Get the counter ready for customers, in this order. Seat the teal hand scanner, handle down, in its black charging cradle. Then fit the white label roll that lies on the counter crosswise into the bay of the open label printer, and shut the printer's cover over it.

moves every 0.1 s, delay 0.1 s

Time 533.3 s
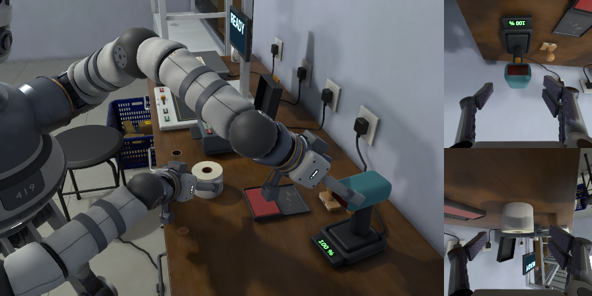C534 R485633417533550580408500538108e421605323 L553601374572562531461499592092e464551402

R510516527
R509514524
R506510517
R504507511500500500460
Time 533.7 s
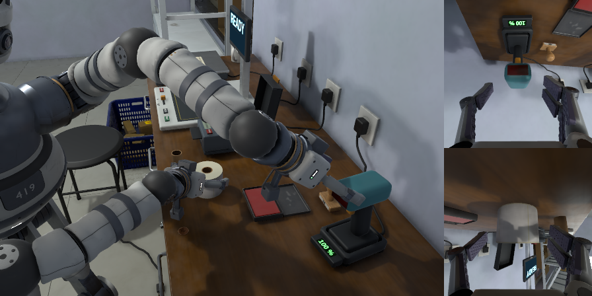C534 R489639427533550580407500538108e424607333 L553601374572562531461499592092e464551402

R502503504500500500460
R501501501500500500460
Re499503501
hold
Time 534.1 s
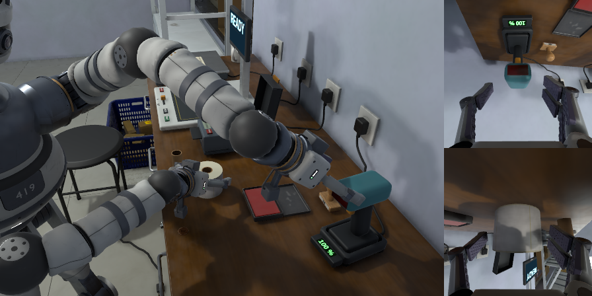C534 R490640429533550580407500538108e424608335 L553601374572562531461499592092e464551402

R500500500500500500460
R500500500500500500460
R500500500500500500490
R500499500500500500490
R500495500500500500490
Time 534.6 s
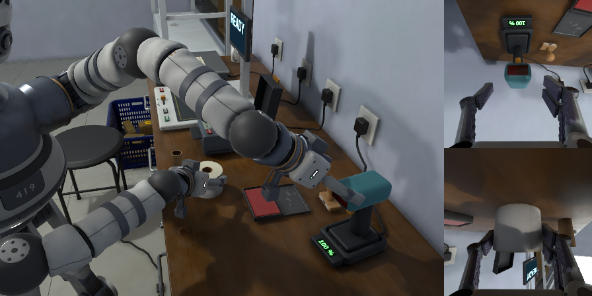C534 R490640429533550580407500538079e424609335 L553601374572562531461499592092e464551402

R499488499
R498480493501500499500
R495475485501498498500 L499500500499500500500
R491473471502497497500 L494498499498502501500
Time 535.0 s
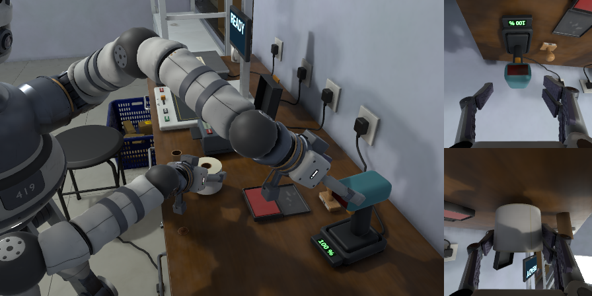C534 R489634426533549581407501537079e424605331 L553601374572562530461500592092e464551402

R487474460504495496500e486502460 L487494499497505502500
R483477449505494495500e478512454 L476489499494510504500
R481481444506493494500e472517454 L465486499491514507500
R483484447506493495500e472516460 L460484498489516508500
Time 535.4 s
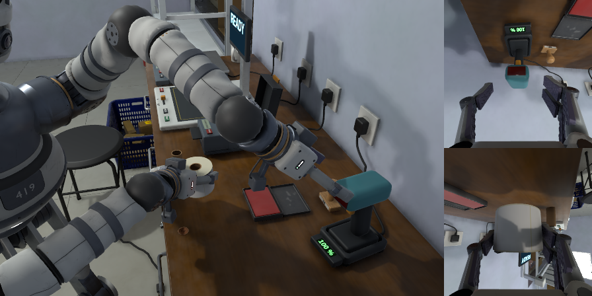C534 R482625408530543585405505531079e416607313 L544598374572567517473505596092e459538410

R485486454505494495500e474514469 L458483497489516508500
R487487459505495495500 L458487497490516509494e500478562
R487483454506495494500 L451483495488518509500e523499588
R486478446508494494500 L445478493485521509500e532518598
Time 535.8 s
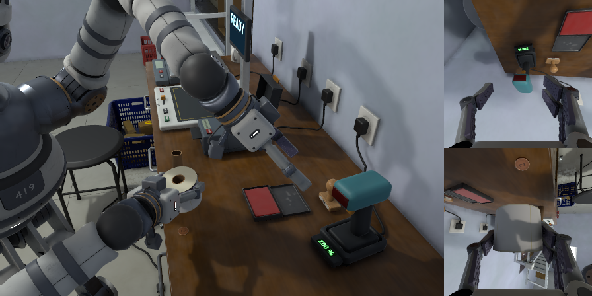C534 R476619390527535590404511525079e405612302 L526592373565576491494517598092e458528435

R486473442510494493500 L441472492482522507500e525528586
R486468441512495492500 L439472491481523507500e517531569
R489464443514496491500 L437474488481522507500e516536555
R492461446515498490500e480498484 L438476487481521506500e517539540
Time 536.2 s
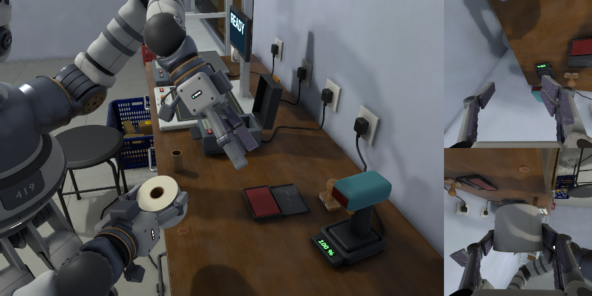C534 R469607368524519595404518521079e393615294 L502581370550574455521541589086e467539464

R495456449516500489500e483490483 L439477485481521505500e517540529
R497451451517501489500e485484484 L439476484480520504500e516538520
R499452458517502489500e490486488 L444478485482518503500e512529513
R501458464516503490500e493489492 L453482487484515503500e506518509
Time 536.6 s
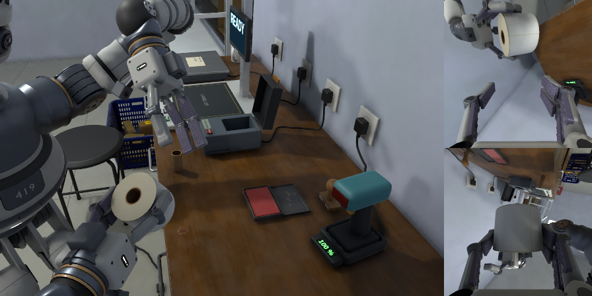C534 R467589349526495596407527526079e387610289 L478572365531561427539562568086e473552472

R502468474513503492500e496492495 L465487489488512502500
R502477483509502495500e498493496 L476490492491508502500
R501488491505501497500e499496498 L487495496495505501500
hold
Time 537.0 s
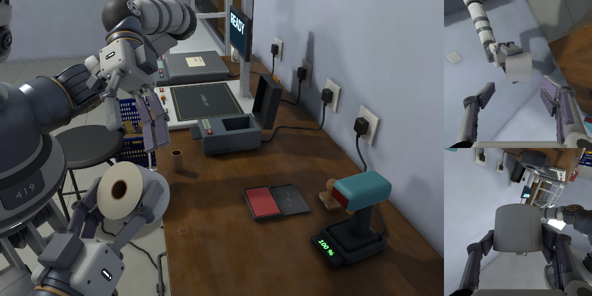C534 R467580341528481594411531532079e386607287 L467568362520552417545571555086e473554474

hold
hold
hold
L501502496
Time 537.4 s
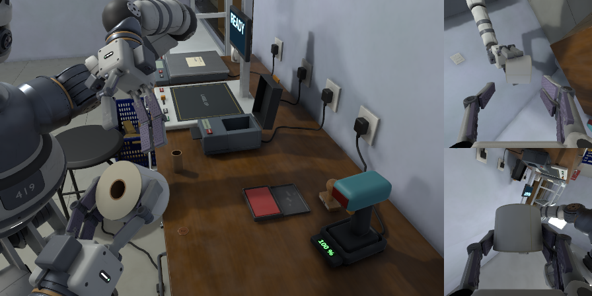C534 R467579341528480594411532533079e386607287 L467568362520551416545571554086e473555474

L502505492
L504510485
L505513481
L505513480
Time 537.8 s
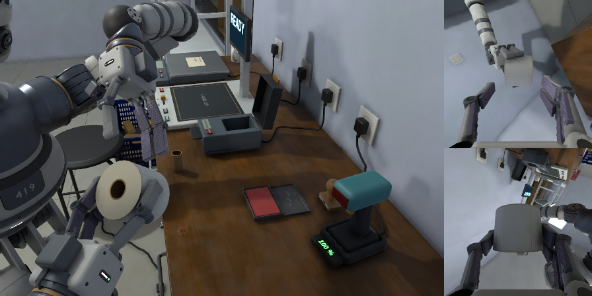C534 R467579341528481594411532533079e386607287 L468571357519551416545571554086e475554469

L505512483
L504509487
L502506492500500500460
L500502496500500500460
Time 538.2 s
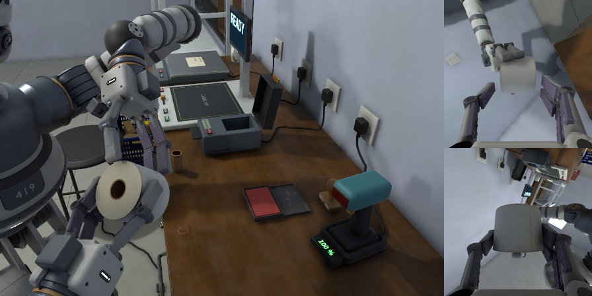C534 R467579341528481594411532533079e386607287 L469575351519551416545571554086e477554464

L500500499500500500460
hold
L500500500500500500460
L500500500500500500490
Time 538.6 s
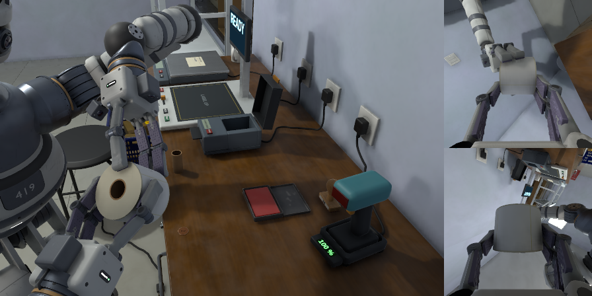C534 R467579341527480594411532533079e386607287 L470575351519552417545571554062e477553464

R500500500500500500525 L500500500499500500490
L500500500499500500490
hold
L500499500500500500500
hold
